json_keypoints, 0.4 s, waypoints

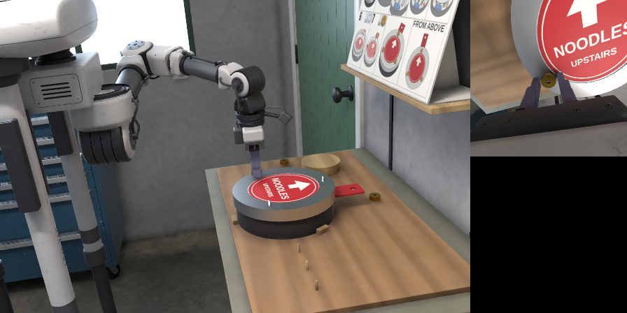R 567 87 104, 1 0 -100, -9 -100 0, 33. Base. Camera 426 -1020 564, 8 93 -35, 99 -12 -10
{"arm": {"points": [565.6, 87.1, 223.6, 569.2, 114.0, 103.7, 564.3, 60.8, 103.5]}, "base": [0.0, 0.0, 0.000]}

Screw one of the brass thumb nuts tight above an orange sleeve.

{"arm": {"points": [565.3, 87.1, 223.8, 546.5, 104.9, 103.7, 587.0, 70.2, 104.0]}, "base": [-0.1, 0.0, 0.000]}
